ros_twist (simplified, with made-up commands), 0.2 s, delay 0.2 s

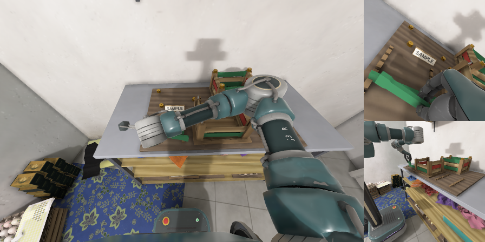R 429 46 902, 5 -1 -100, 98 -21 5, 3, tips 15 37 124, 24 55 125, 7 55 125, -10 40 59, -21 40 54. Base. Camera 130 -26 1357, 63 0 -77, -2 -100 -2

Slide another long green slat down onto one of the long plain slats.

twist: {linear: {x: 0.073, y: -0.109, z: 0.181}, angular: {x: -0.03, y: -0.01, z: 0.11}}
gripper: {position: 0.001}
thumb: {thumb_x: 0.000, thumb_y: 0.000, thumb_z: 0.000}
index: {index_x: 0.000, index_y: 0.000, index_z: 0.000}
middle: {middle_x: 0.000, middle_y: 0.000, middle_z: 0.000}
ring: {ring_x: 0.000, ring_y: 0.000, ring_z: 0.000}
little: {little_x: 0.000, little_y: 0.000, little_z: 0.000}
cmd_vel: {linear: {x: 0.000, y: 0.000}, angular: {z: 0.00}}
